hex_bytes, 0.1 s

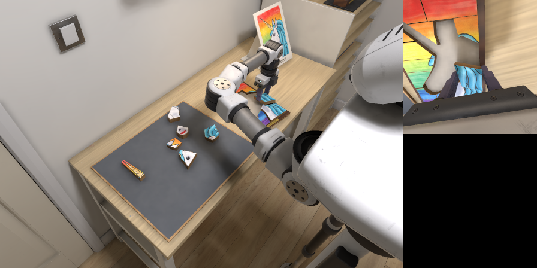R 277 793 950, -1 100 -1, 69 1 72, 54. Base. Camera 842, 0 74 67, 100 0 0

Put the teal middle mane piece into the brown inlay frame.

8037F481E7D97FF8009AA800800800
